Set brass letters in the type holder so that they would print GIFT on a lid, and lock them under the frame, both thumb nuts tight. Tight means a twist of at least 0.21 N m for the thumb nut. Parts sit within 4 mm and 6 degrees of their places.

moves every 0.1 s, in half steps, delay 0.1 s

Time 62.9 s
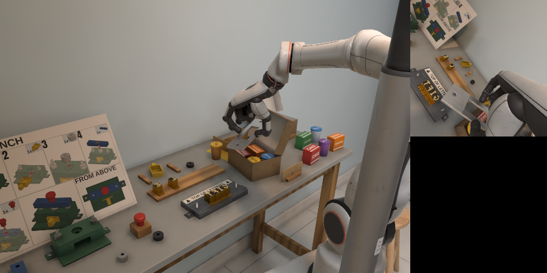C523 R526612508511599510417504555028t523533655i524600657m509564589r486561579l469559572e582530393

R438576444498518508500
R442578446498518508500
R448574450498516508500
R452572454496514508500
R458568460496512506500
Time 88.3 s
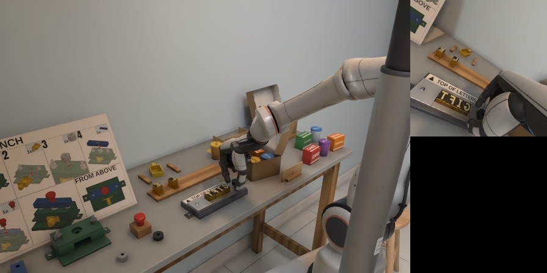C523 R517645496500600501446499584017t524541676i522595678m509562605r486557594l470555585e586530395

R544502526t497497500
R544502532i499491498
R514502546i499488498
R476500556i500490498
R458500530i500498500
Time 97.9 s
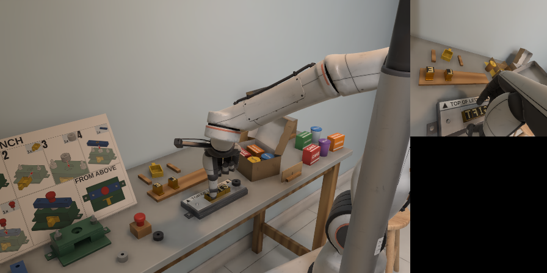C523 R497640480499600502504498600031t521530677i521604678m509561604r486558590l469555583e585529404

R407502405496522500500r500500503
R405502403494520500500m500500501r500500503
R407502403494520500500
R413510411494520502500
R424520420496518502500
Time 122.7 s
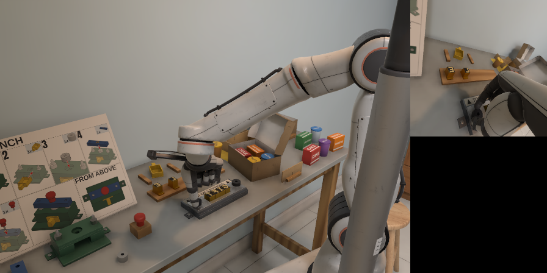C523 R485646473499600500511500599006t516548675i525587676m510564589r485561579l469559572e572528411

R502498500500498500500
hold
hold
hold
hold
R514502502500518498500
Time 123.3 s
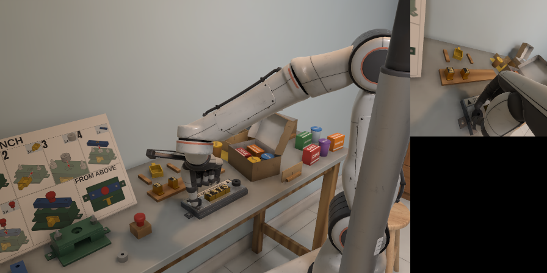C523 R485646473499600500511500599005t517549675i524587676m510564589r485561579l469559572e572529411

R520504504500532498500
R520506504498538498500t508523492i501484494
R518508502498538496500t507519494i500490496m500500501
R514514498498526496500t503509497i500496498m500499502r500500501l501500501
R510514498t502511497m500499503r500500502l501499502
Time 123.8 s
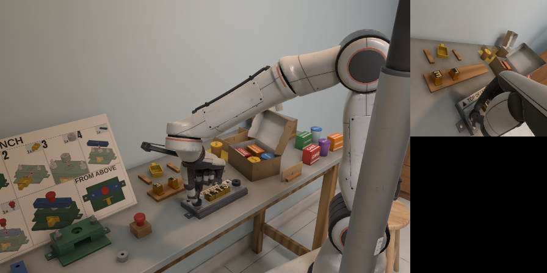C523 R486645474499600500536500593000t521555674i524583675m510564589r485561579l469559572e566529412

Rt503511496i500494498
Rt502512496i500493498r500500501
R510514500500502498500i500492498
R510508500t502506498i500497499m499500503r500499502l501499502
R510504498500496498500t501493501i498505502m499499507l502497504
R508504498500466498500t500484503i497511503m499499511r500499507l500499506
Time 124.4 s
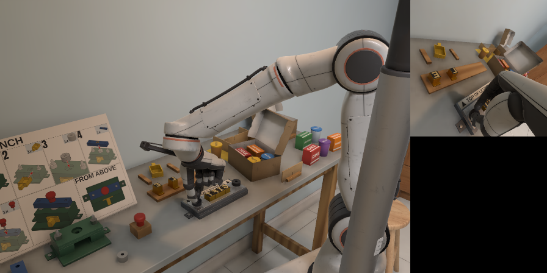C523 R487645473499600500538500593000t522555674i524583675m509563593r486560583l469557575e565529413

R506504500500434498500t498482503i497513503m500499509r500499505l500499505
R506504498500418498500t497480504i498508502m500500507
R506508496500416500500t497482503i499502501r500500503l501500502
R504500498502426502500t500496500i500499500r500500503l501500502
R504500498500434502500t500503500r500500503l501500503
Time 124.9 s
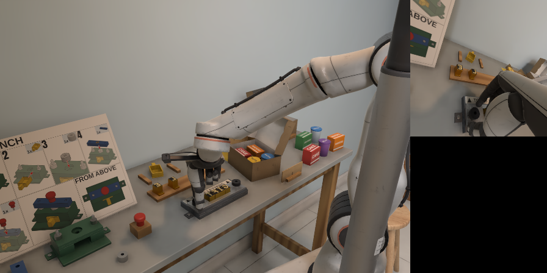C523 R488646473501600499476501597025t521533677i521597679m509561605r486559590l470556581e580528408

R502500500500444502500r500499502
R502498502502470504500t500503500r500499502l500500502
hold
R502498500500500502500r500499501
hold
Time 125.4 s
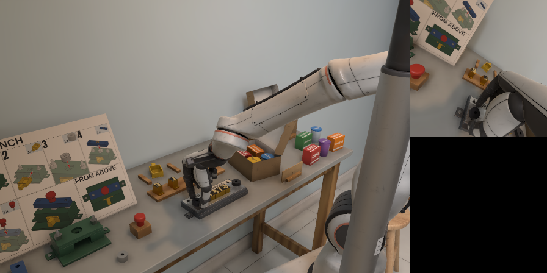C523 R488646473500600500447500585020t521537677i522595678m509561605r486558593l469556585e587529403

hold
R500502500t500504500i500496500
R498504500500498500500t500506500i500495500
Ri500495500
Rt500505500i500495500
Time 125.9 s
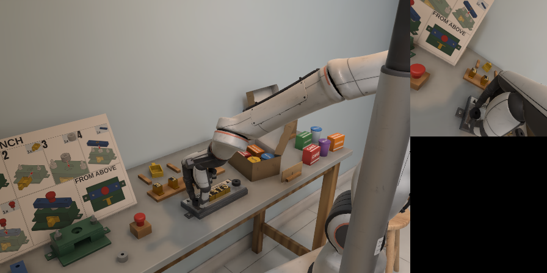C523 R487646473500600500446500584013t521542677i522592678m509562605r486557593l469556585e586529403

Rt500505500i501495500m499500500
Rt500501499i500498499
R502500500500506500500t501511496i501489496m500500498r500500498l501500498
R502500500500514500500t502522493i503478493m501500495r500500496l501500496
R502498500500524500500t503529490i504471490r500500496
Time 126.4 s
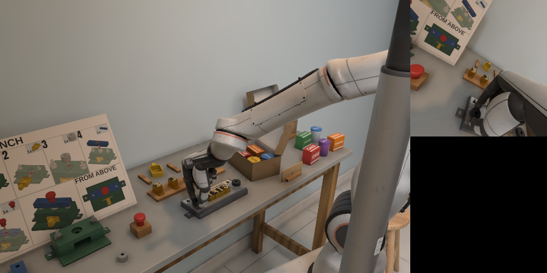C523 R487646473500600500449500586009t521545676i522589678m509562604r486557592l470556584e586529404

R502498500500532500500m500500495r500500496l501501496
R502498500500542500500t505529490m500500495r500500496l501501496
R504498500500550498500t507529490r500501496
R504498500498552498500m500500496r500501496l500501497
R506498500498554498500t512529490m500500496r500501496l500501497
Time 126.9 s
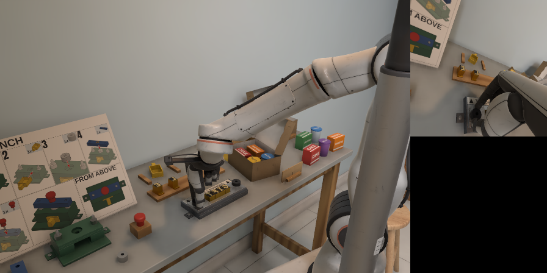C523 R486646473499600500483500599008t514545676i522588678m509562597r486557586l470557577e581528407

R508500500500558498500
R508500500500558498500t516529491m500500496r499501497l500501497
R508498500498554498500
R508498498498548498500t519530490m500501497r499502498l500501498
R498498498500530500500
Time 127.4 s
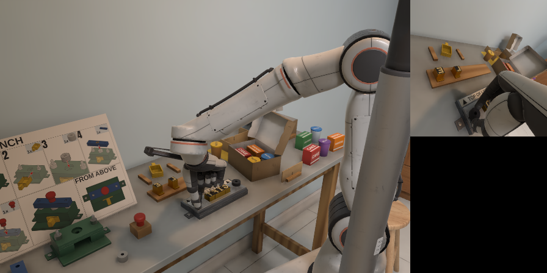C523 R488646473499600500531500595008t514545676i522586678m509562591r486558581l469559573e568529412

Ri504475491m500502498r500502499
R498498500
hold
R502498500500500500500t518530490r500501499
hold
hold
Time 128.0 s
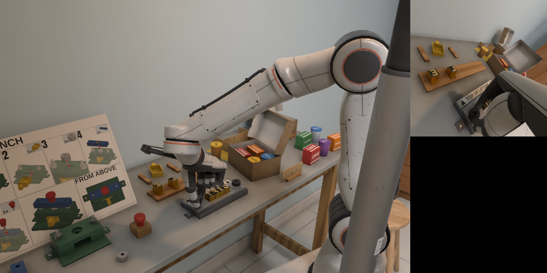C523 R488646473500600501539499592009t514545676i522587678m510565589r486561580l469559572e564529413

hold
R496498500498490500500t515526492i503479493
R494498500498476500500t507511498i501491498
R494498500498470500500t500499500i500500499
R494498500500472500500i500501500
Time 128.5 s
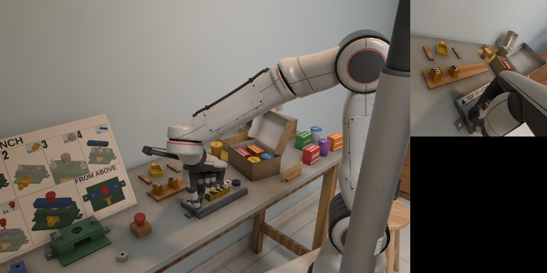C523 R488646473500600500531500595009t515545676i522587678m510565589r486561580l469559572e567529412

R496498500500478502500t500498500i500501500
R498494500500484502500t501498500i500501500
R500488500t501495500i500502499m500500501r500500501l500500501
R500478500t504490500i500509499m500501505r500499502l501497504
R502458502502500502500t505486501i500516500m500498509r500497509l501497507
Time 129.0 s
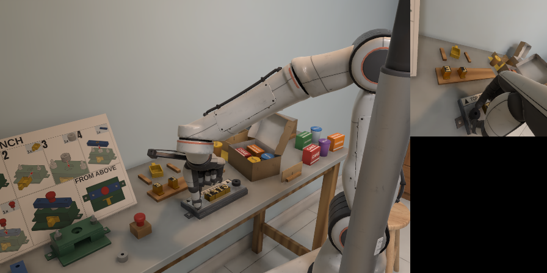C523 R487645473500600500513500599015t515542676i522591678m510565589r486561580l469559573e572529411

R502440502504500506500t505484500i500518500m499497511r500498506l500499504
R500426502510500514500t503483500i500517500m499498510l500499503
R500420500516500522500t501483500i500516500m499499507r500498505l500500502
R502416500522500530500t501488500m500500504
R502420500526500536500l501500502
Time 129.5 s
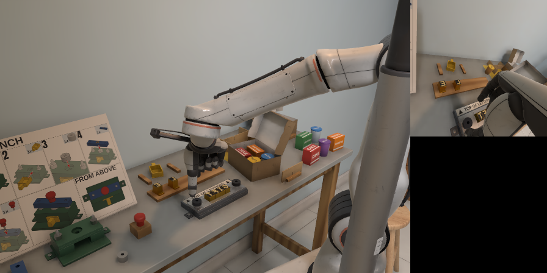C523 R486629474490599508514494599050t521517676i521617678m509562604r486558588l469556579e584529407

R502428500528500538500r500500503l501500502
R500438500528498538500t500499500l501500502
R500456502524498536500r500501502l500500503
R500476502520500532500
R500492500516500524500
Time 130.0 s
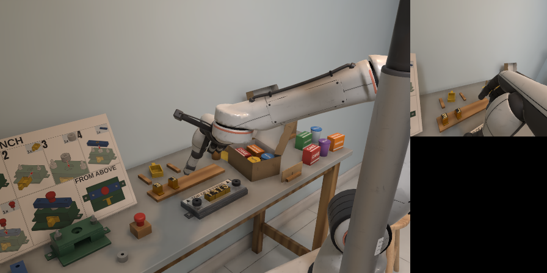C523 R484610475458586531518475595060t521511676i521622678m509562605r486557594l470556583e605533402

R500500500510500516500
hold
hold
hold
hold
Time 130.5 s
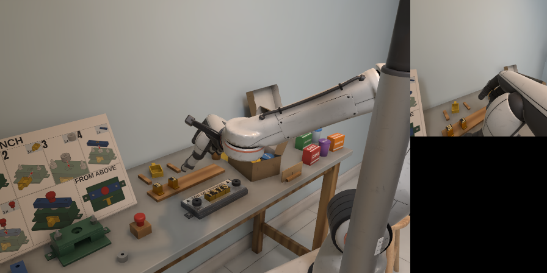C523 R484609476448577537522470593060t521511676i521622678m509562605r486557594l469556584e608534403

hold
R502500502
hold
hold
hold
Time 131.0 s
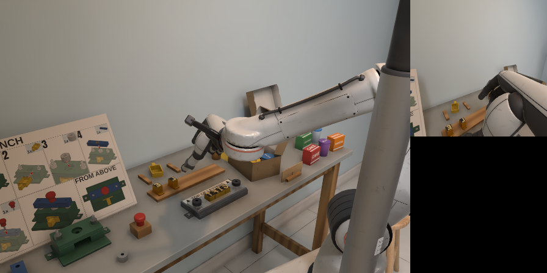C523 R484609476448577537522470593060t521511676i521622678m509562605r486557594l469556584e608534403

hold
hold
hold
hold
hold
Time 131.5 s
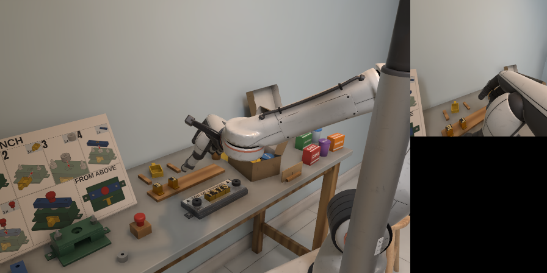C523 R484609476448577537522470593060t521511676i521622678m509562605r486557594l469556584e608534403

done
